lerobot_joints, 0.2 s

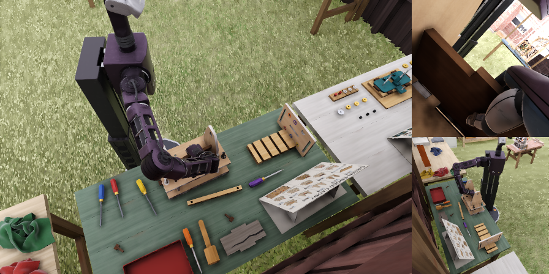R joints 84 77 -125 100 -44 70 54, 267 -284 184, -12 22 -97, -52 82 25, 6, tips 12 28 105, 17 47 106, 3 46 105, -10 44 102, -23 43 92. Torso joints 838. Base. Camera 290 -820 1300, 4 49 -87, 100 -7 1
{"j1.pos": 83.7, "j2.pos": 76.9, "j3.pos": -124.5, "j4.pos": 99.9, "j5.pos": -43.9, "j6.pos": 69.5, "j7.pos": 54.3, "grip.pos": 7, "thumb_x.pos": 12.2, "thumb_y.pos": 27.8, "thumb_z.pos": 104.7, "index_x.pos": 17.1, "index_y.pos": 46.8, "index_z.pos": 105.6, "middle_x.pos": 3.2, "middle_y.pos": 45.8, "middle_z.pos": 105.2, "ring_x.pos": -10.1, "ring_y.pos": 44.0, "ring_z.pos": 101.7, "little_x.pos": -23.3, "little_y.pos": 42.6, "little_z.pos": 92.2, "t1.pos": 838.4, "forward.pos": 0.0, "left.pos": 0.0, "turn_left.pos": 0.0}

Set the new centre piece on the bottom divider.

{"j1.pos": 83.1, "j2.pos": 76.9, "j3.pos": -124.6, "j4.pos": 99.7, "j5.pos": -43.8, "j6.pos": 68.2, "j7.pos": 54.7, "grip.pos": 0, "thumb_x.pos": 14.1, "thumb_y.pos": 64.2, "thumb_z.pos": 85.8, "index_x.pos": 16.1, "index_y.pos": 23.2, "index_z.pos": 93.3, "middle_x.pos": 3.9, "middle_y.pos": 38.0, "middle_z.pos": 101.2, "ring_x.pos": -9.6, "ring_y.pos": 39.7, "ring_z.pos": 99.6, "little_x.pos": -23.2, "little_y.pos": 42.3, "little_z.pos": 92.1, "t1.pos": 838.4, "forward.pos": 0.1, "left.pos": 0.1, "turn_left.pos": 0.0}
